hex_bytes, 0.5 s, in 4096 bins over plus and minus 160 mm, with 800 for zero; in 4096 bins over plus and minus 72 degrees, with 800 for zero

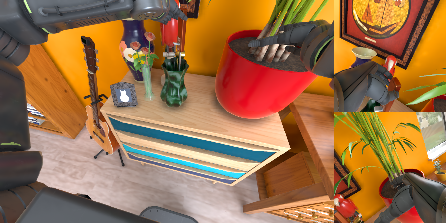R 220 122 313, -46 38 80, 85 -6 52, 81, tips 13 -10 103, 18 89 104, 3 90 105, -11 90 102, -24 88 86. L 42 135 508, 74 51 43, 49 3 -87, 22, tips 13 -21 104, 19 -56 105, 2 -55 105, -9 -36 47, -18 -35 43. Camera 1371, 0 76 65, 100 0 0

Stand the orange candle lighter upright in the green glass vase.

7FE8047FF8008008000008008008008008008008008008008008008008008008004507BAB5380D73D7DEEA47ED8038038058067F4800800800800800800800800800
